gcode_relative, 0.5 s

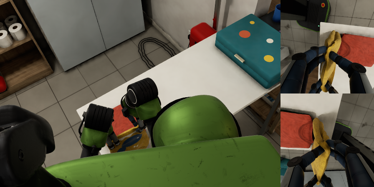R 419 -184 217, -18 1 -98, -88 -45 16, 1, tips 0 -13 144, 12 5 147, -12 5 147. L 400 -72 218, -15 -8 -99, 97 19 -16, 1, tips 0 11 144, 12 -8 146, -12 -7 147. Base. Camera -95 -111 1136, 58 -12 -81, -35 -93 -12

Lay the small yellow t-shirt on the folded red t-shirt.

T1 G91 G1 X34.2 Y4.2 Z-5.3 A-0.4 B1.7 C-0.3 S0.0
T2 G91 G1 X33.7 Y4.2 Z-4.8 A-0.7 B1.3 C0.1 S0.0
